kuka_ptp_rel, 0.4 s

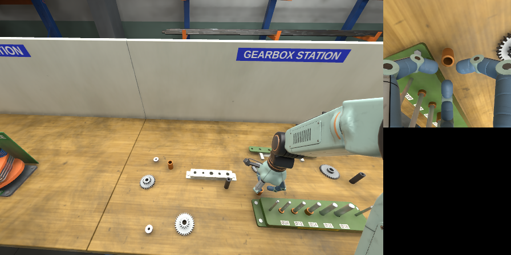R joints 8 13 122 2 37 42, 371 -57 58, -1 0 -100, 62 -79 -1, 29, tips 0 -23 132, 19 11 133, -19 11 133. Torso joints 250. Base. Camera 58 215 645, 75 4 -66, 6 -100 0

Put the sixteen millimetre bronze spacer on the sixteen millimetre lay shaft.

PTP_REL {A1 -0.03, A2 0.71, A3 0.01, A4 0.03, A5 -0.73, A6 0.27}
GRIP(32.1)
SET_thumb({thumb_x 0.0, thumb_y -2.1, thumb_z 0.0})
SET_index({index_x 1.8, index_y 0.8, index_z -0.1})
SET_middle({middle_x -2.7, middle_y 1.9, middle_z -0.1})
